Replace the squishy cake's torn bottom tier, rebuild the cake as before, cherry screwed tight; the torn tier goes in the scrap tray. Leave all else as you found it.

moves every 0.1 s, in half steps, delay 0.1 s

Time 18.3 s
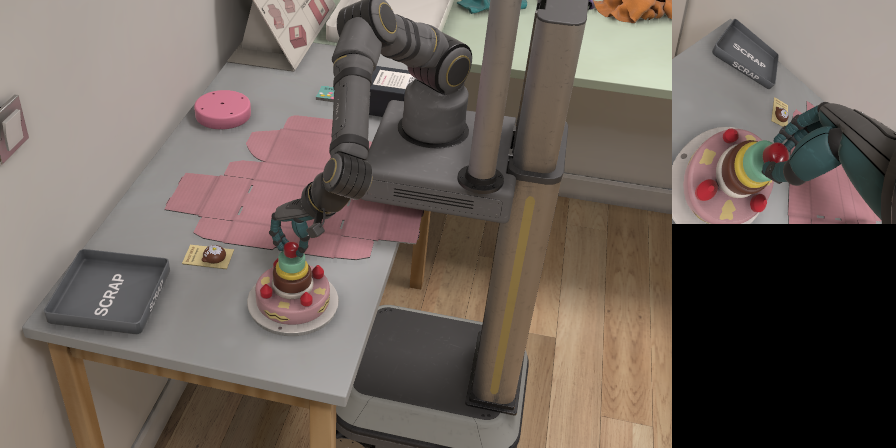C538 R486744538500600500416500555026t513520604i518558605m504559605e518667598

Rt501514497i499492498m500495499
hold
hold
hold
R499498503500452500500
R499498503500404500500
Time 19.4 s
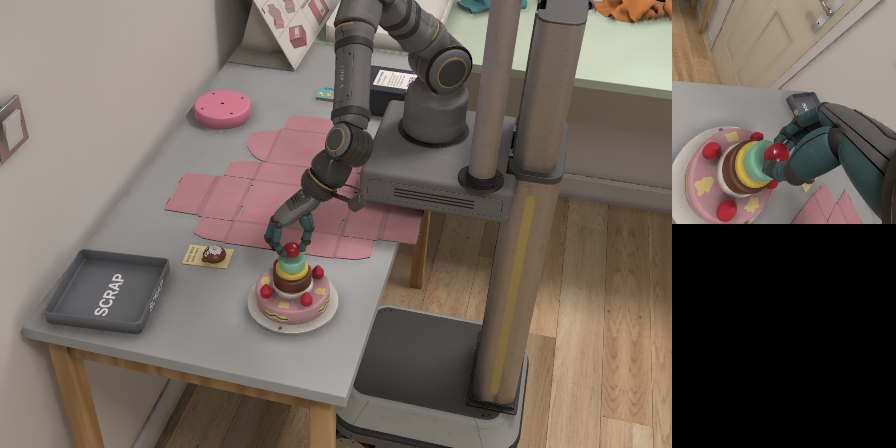C538 R486744538500600501413500450021t513522604i518556605m503556605e518654618

R500500504499378498500e437532586
R499500503499388498500
R497498504497390499500t499513497i500492498m500495499
R496496502497390499500
R496494502497382499500
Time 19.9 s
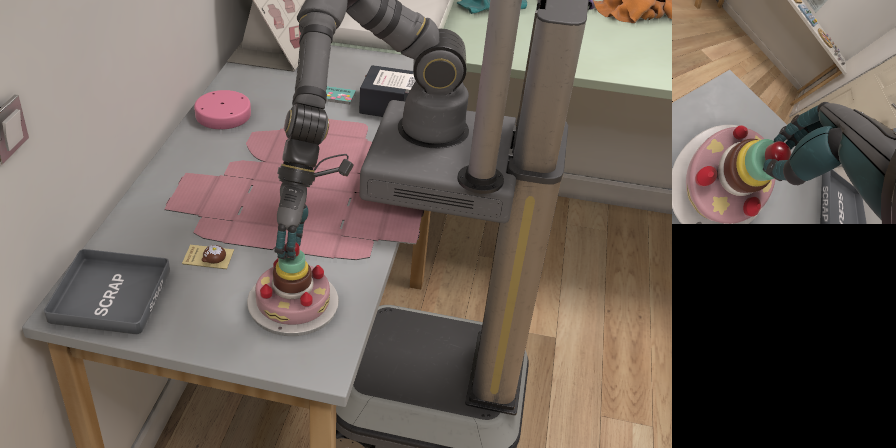C538 R486744539500600502484502401020t513523604i518555605m503556605e500670637

R496494502497370499500
R496492502498362496500e461640452
R496492502498360496500e485602410
R499494503498396496500
R501496502499442498500
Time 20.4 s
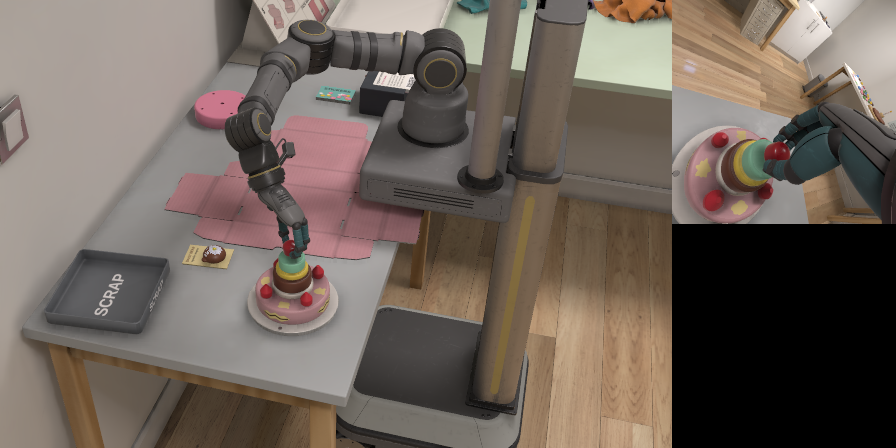C538 R486743539500600500573501432020t513523604i518555605m503556605e491697628

R501498502499482498500
hold
Rt500511497i499495499
R501496502t499508498i499496499
R501484502
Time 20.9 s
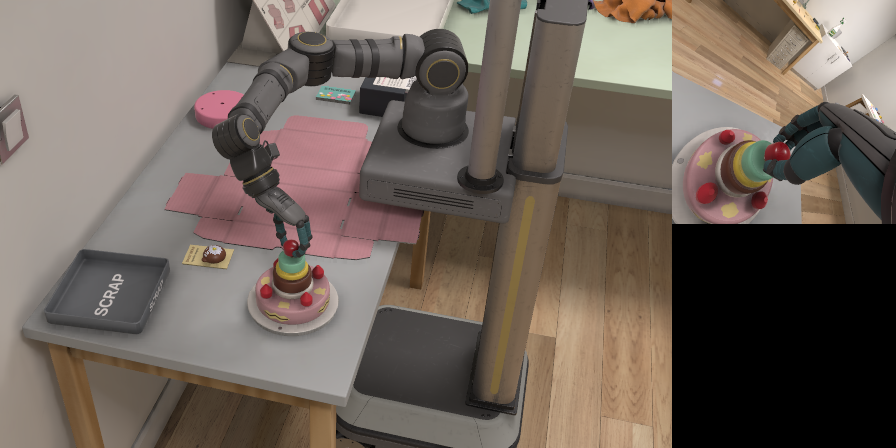C538 R486743539500600500579500438020t513523604i518555605m503556605e492698625

R498468501t500510497i500495499
R482464504500508500500t500508498i500496499m501496498
R464476509500518500500
R438490515500528500500
R424502517500536500500
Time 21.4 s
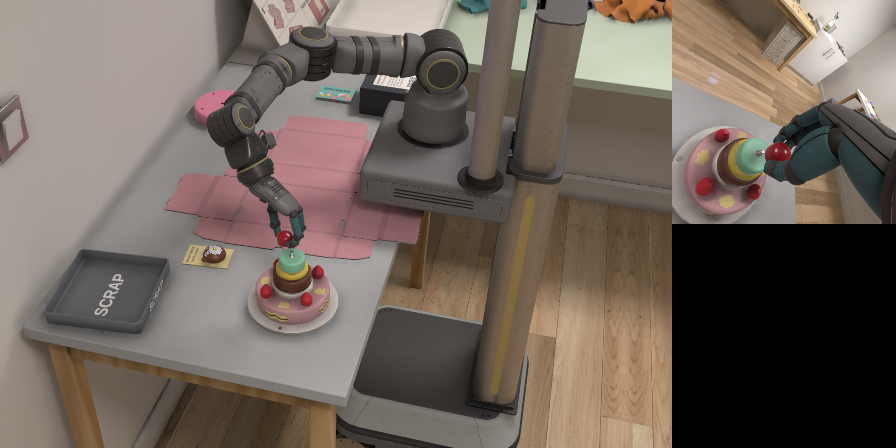C538 R480738540500600500573500431020t512523604i518555605m504556605e492695626

R419514517500540500500
R427526515501542502500e496514520
R442546513501542502500
R458564509498542501500
R469578509498542501500
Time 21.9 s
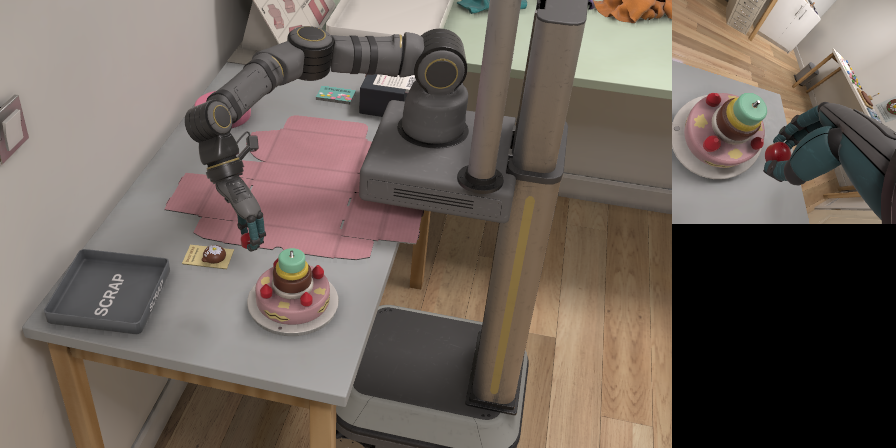C538 R465745542500600501548500412020t512523604i518555605m504556605e491698631

R474584506498540501500
R474584506500540500500t502510498
R475584508500540500500t502511497i499495498m500495498
R479570508500536500500t502512497i499494498
R485554505498528501500e498518510
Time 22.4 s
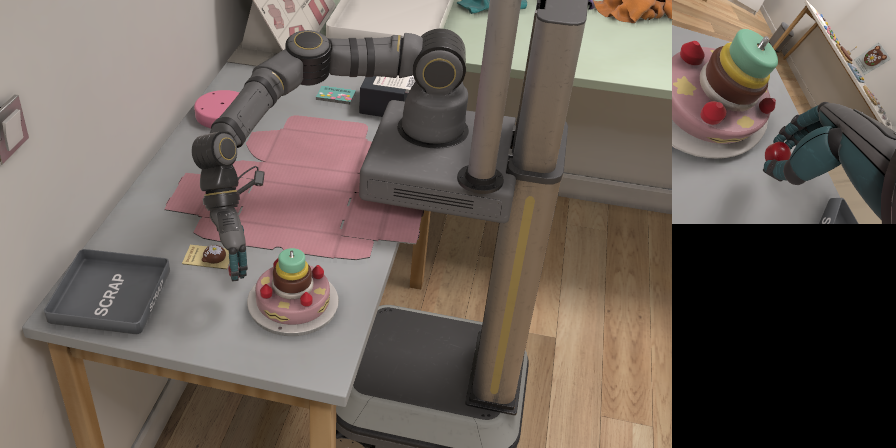C538 R459764544501600500518500402020t513523604i518555605m504556605e491703635

R490530503e500514504
R495514503e499508503
R499502503501502502500e498500501
R501498502
hold
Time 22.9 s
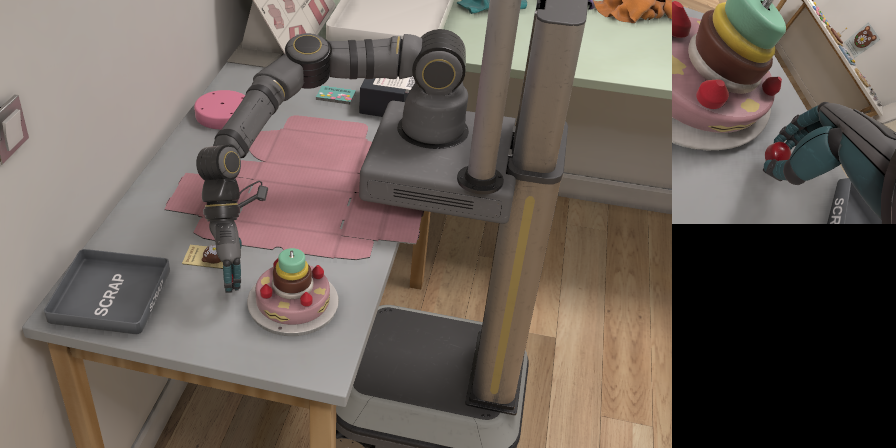C538 R458768544500600500511500401020t513523604i518555605m504556605e490704636

R501498502
R501512502
R504530503
R504536503
R503528501t500510497i500495499
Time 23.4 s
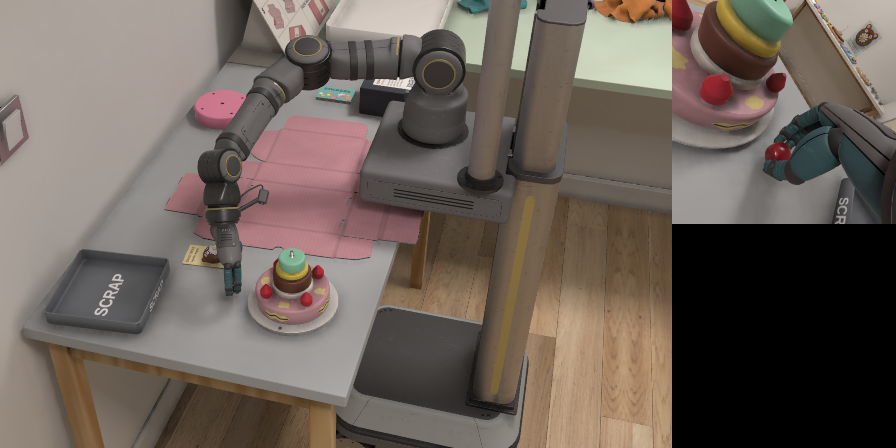C538 R459772544500600500511500401020t513523604i518555605m504556605e491706636

R501514502t500504499i500498500m500498500
R501506502t500499500i500501500m500501500
Rt500499500
Rt500498500i500502500m500502500
Rt500498500i500502500m500502500
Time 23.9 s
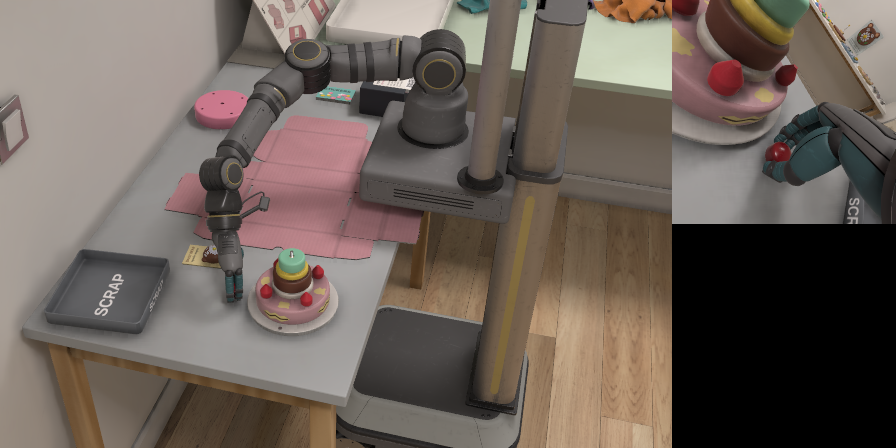C538 R459774544500600500511500401023t513521604i518557605m504557605e491707635

Rt500495500i500505500m500505500
Rt500493500i500506500m500506500
Ri500506500
hold
R499494503i500503500m500502500
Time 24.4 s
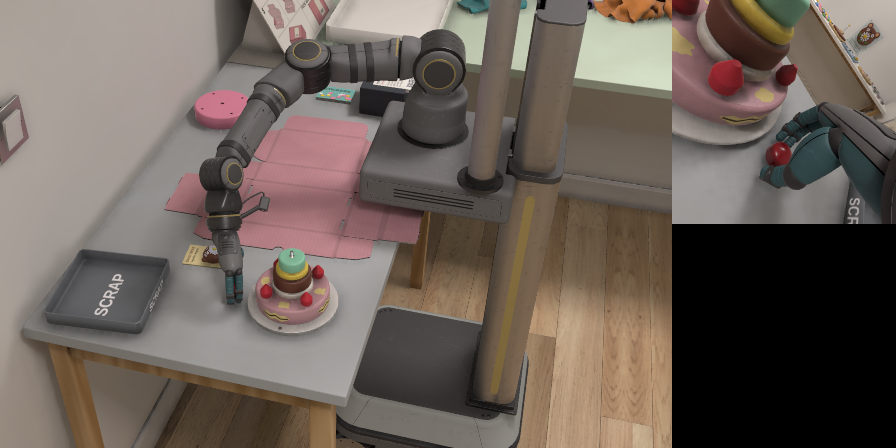C538 R459775544500600500511500401037t512514604i518564605m504564605e491707635

R501472502t500493500i500507500m500507500
R504442500498504496500t500489500i500511500m500512500
R519410498498514487500m500510500
R538394495498524477500e501446520
R552390492499530470500e505442524
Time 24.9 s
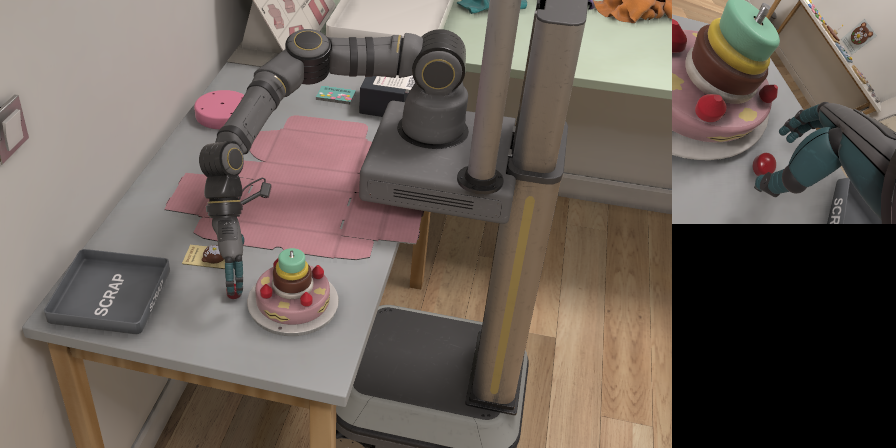C538 R462761543506600499504499400058t512504604i518575605m503575605e491699638

R565398488498532468500e508444525
R582416485498532468500
R594432483499532470500
R589450486498526472500
R571462490498520479500
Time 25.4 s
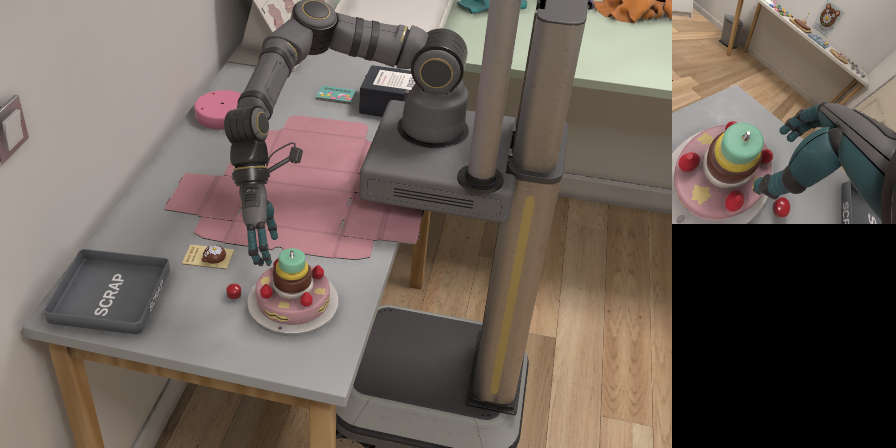C538 R480743539528596494480500402059t512503604i518575605m503575605e493686642

R539478494498512487500
R517490498
hold
hold
R499502503
R501514502
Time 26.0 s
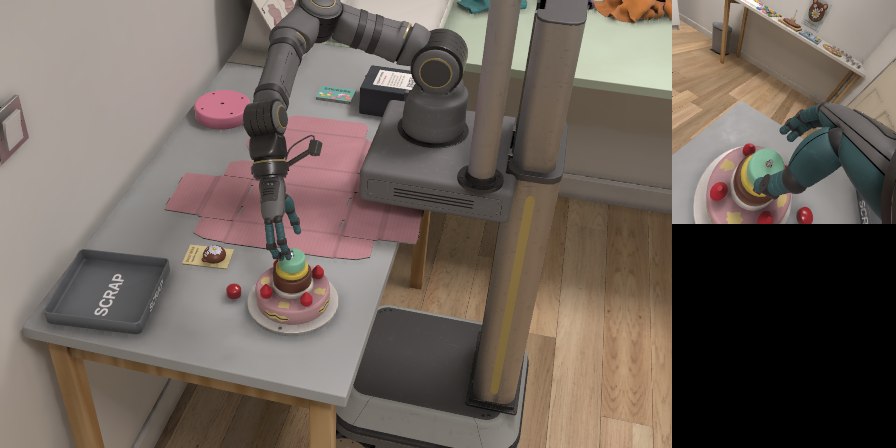C538 R485741538533594492475500403059t512503604i518575605m503575605e494683643

R500530500
R500540500
R500540500t500504500i500496500m500497500
R501532502t500506500i500493500m500495500
R499520503
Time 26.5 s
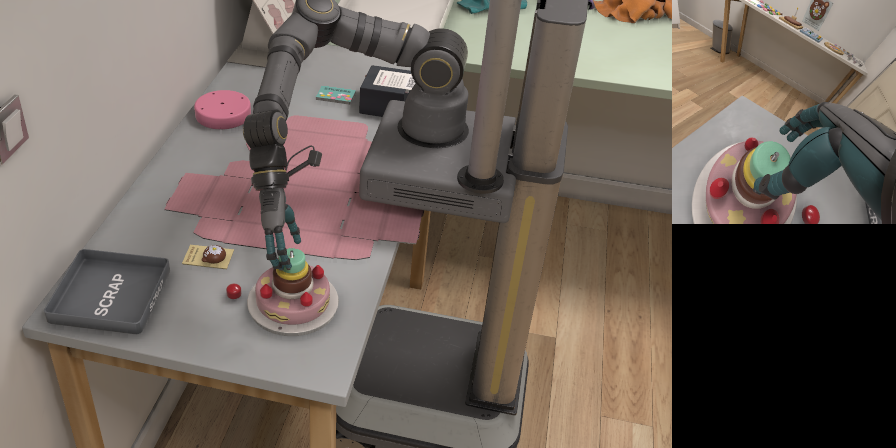C538 R485748538533594492475500403057t512505604i518573605m503574605e493686642

Rt500505500i500495500m500495500
Rt500501500i500499500m500498500
Rt500504500i500497500
Rt501509500i500494500m500498500
R501498502t501512499i500492500m500496500
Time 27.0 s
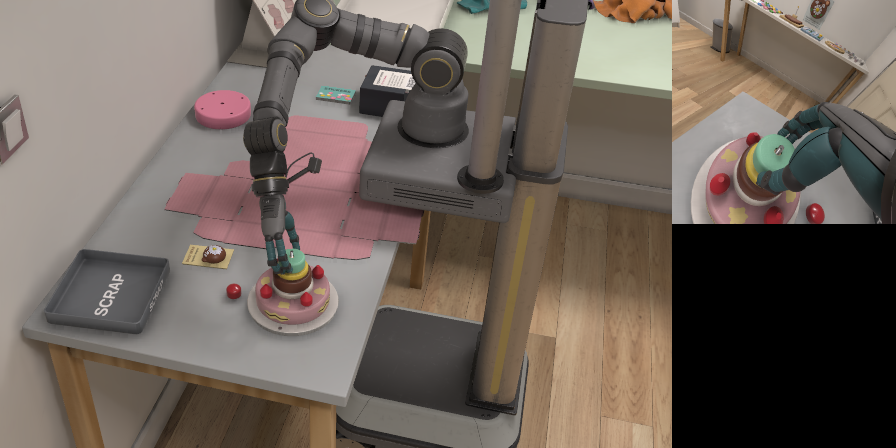C538 R485750538533594492475500403046t513510604i518567605m503569605e493686642

hold
Rt500511498i499492499m500496499
Rt500508499i499494499
R503498501t501505500i500496500m500499500
Rt501503500i500498500m500501501
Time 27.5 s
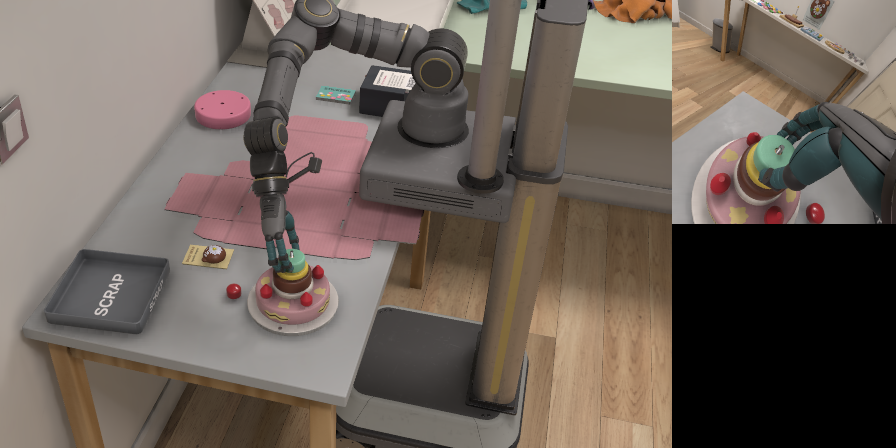C538 R485750538533594492475500403039t512513604i518564605m504565604e493686642

Rt501502500
Ri500499500m500501500
Rt501501500
hold
R500490500t501504500i500498500
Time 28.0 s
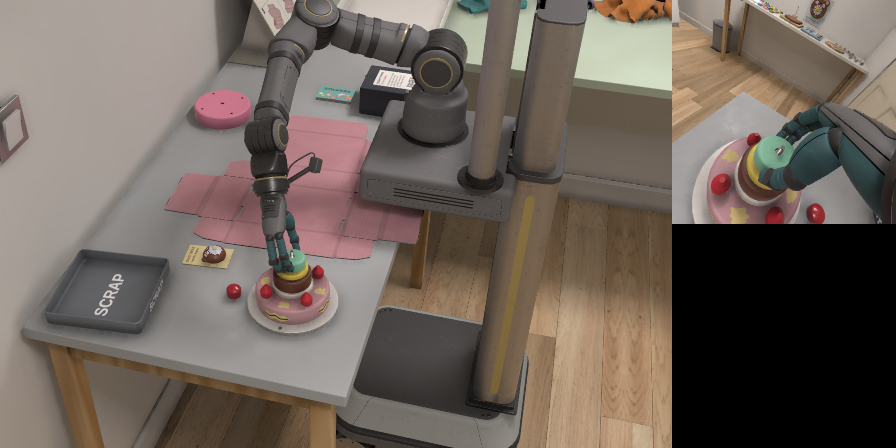C538 R486749538533594492475500403040t512512605i518565606m504566605e493686642

R500470500t501505500i500497500m500499500e503494505
R501450502t501507499i500496499m500498500e504490507
R499438503e506482508
R498436505i500496499m500498500
R494440510
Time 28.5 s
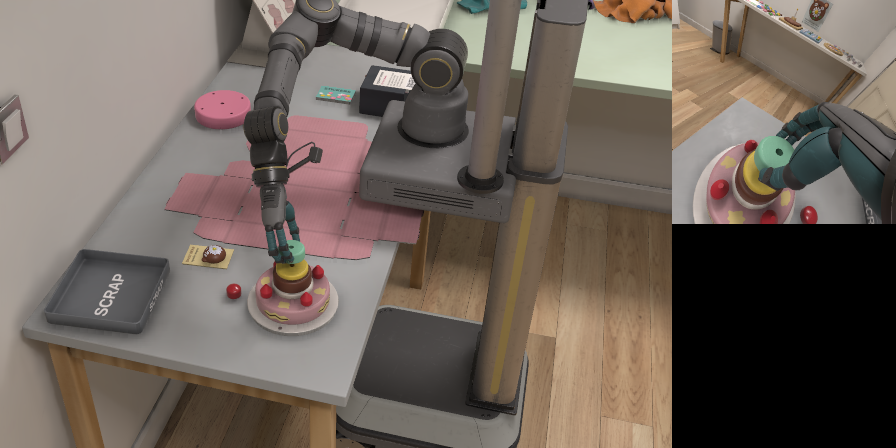C538 R486741538533594492475500403038t513514604i518564605m504565605e494683643

R480460528i500495500
R459494553
R441524575
R434542588
R437560582
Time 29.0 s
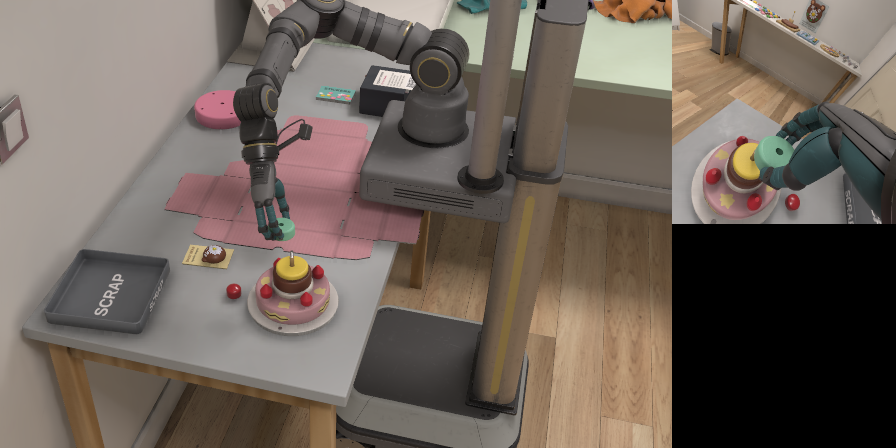C538 R478738548533594491474500403037t513514604i518564606m504564605e495685652

R450582567e496560538
R462602550
R470610539
R477602531
R483582524
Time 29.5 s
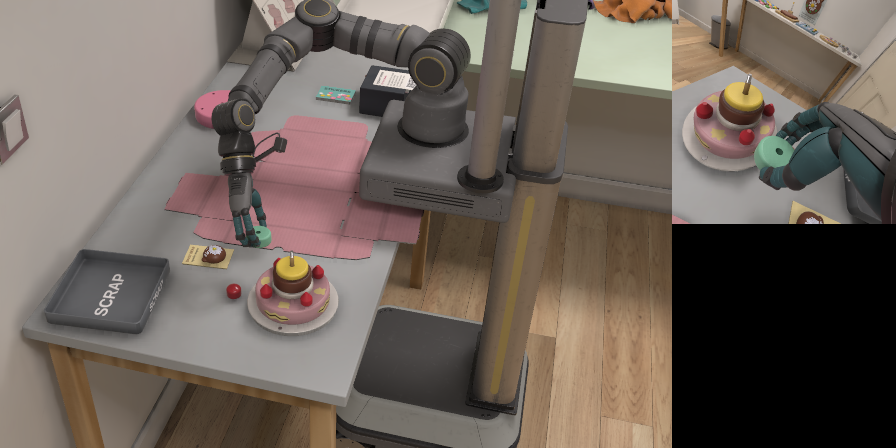C538 R468758561533594491475500403037t513515604i518563606m504564605e494699657

R488554517
R494526510
hold
hold
hold
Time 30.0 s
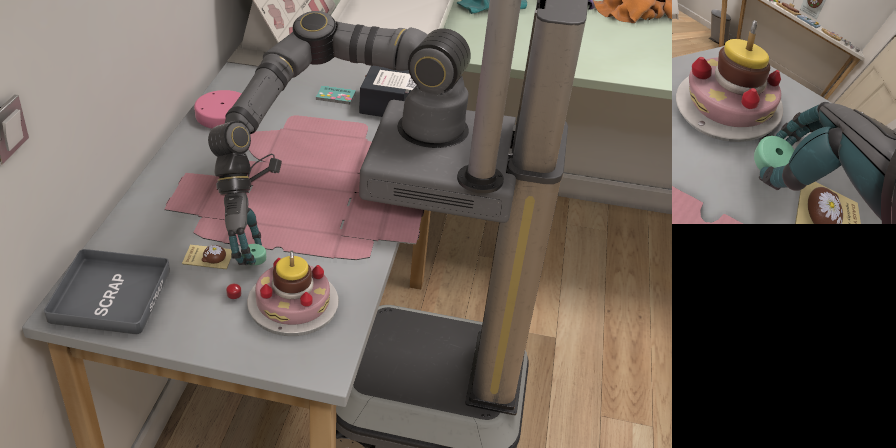C538 R466767563533594492475500403037t513515604i518563606m504564605e494702658

R499516503
R497532504
R499536503
R498524501t500503500i500497499
R500512500t500501500i500499500
Rt500499500i500501500m500501500
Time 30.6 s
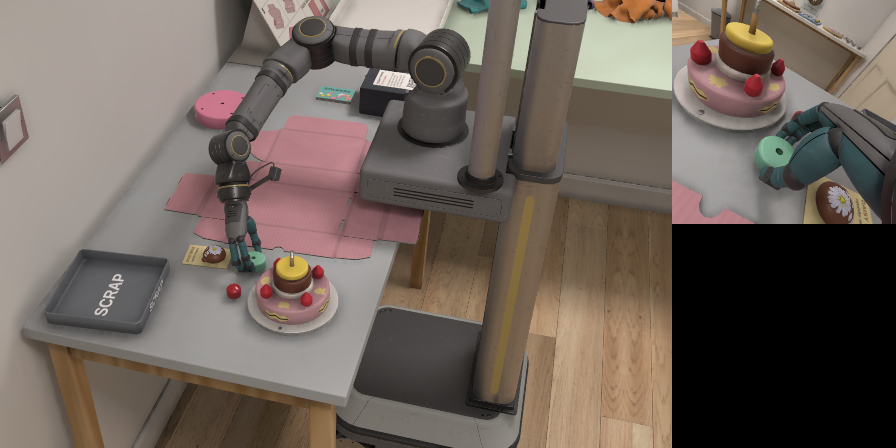C538 R466773563533594492475500403037t513514604i518563605m504564605e494705657

Rt500499500i500502500m500502500
Rt500498500i500502500m500503500
Rt500498500i500503500m500503500
Rt500494500i500507500m500506500
Rt500492500i500509500m500507500
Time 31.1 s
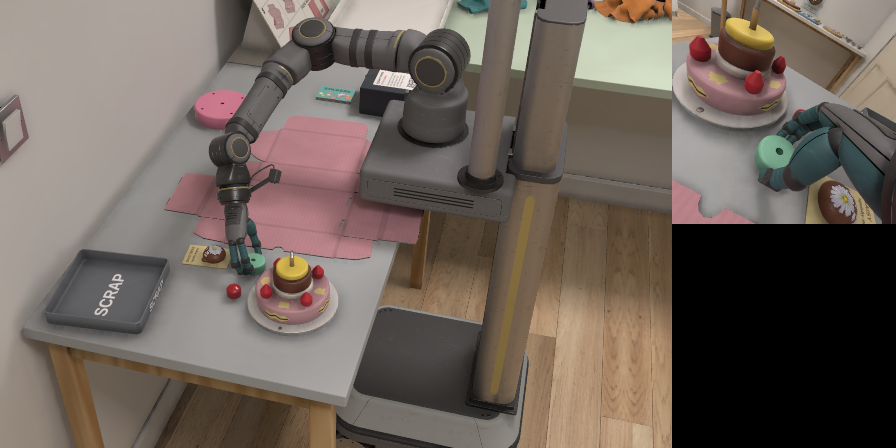C538 R466773563533594492475500403043t512512604i518567606m504567605e494705657

Ri500507500m500506500
hold
hold
hold
R501492502t500497500i499502500m500503500
R502470499t500494500i499506500m500507500
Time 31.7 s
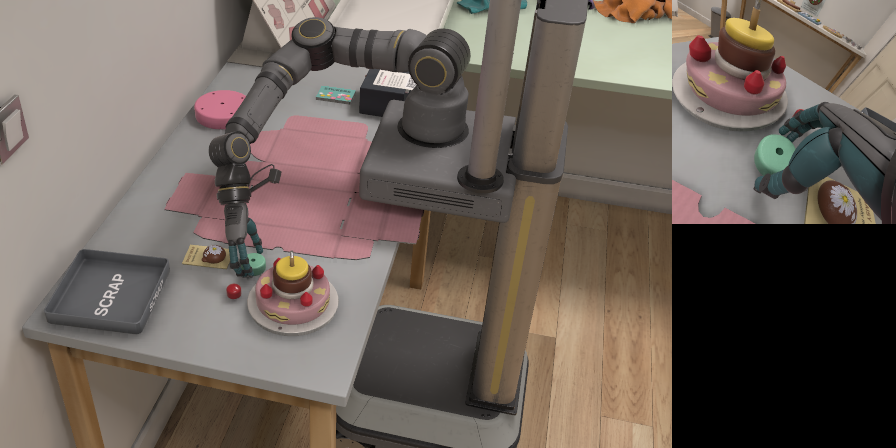C538 R466773563533594492475500403058t512504604i518575606m503574605e494705657

R507442492t500494500e501476506
R520412477
R534394461
R546394444
R555404431
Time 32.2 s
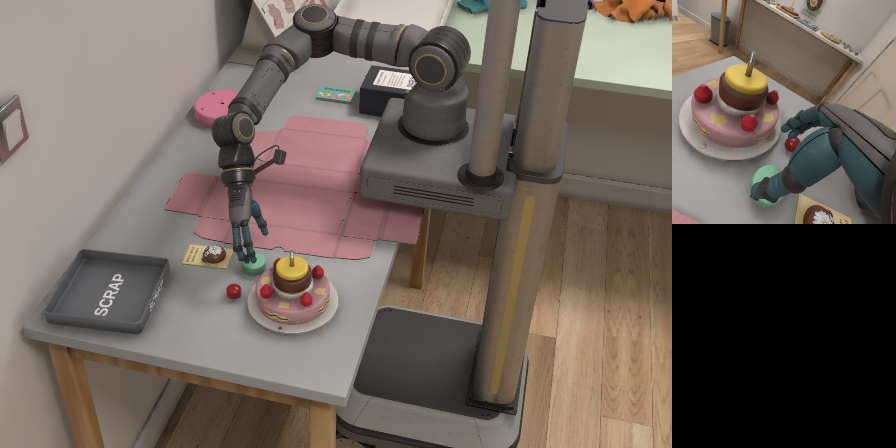C538 R471755557533594492475500403070t512498604i517580606m503581605e494695656

R567424418
R572442414
R563454425e502464445
R546462444
R525476470
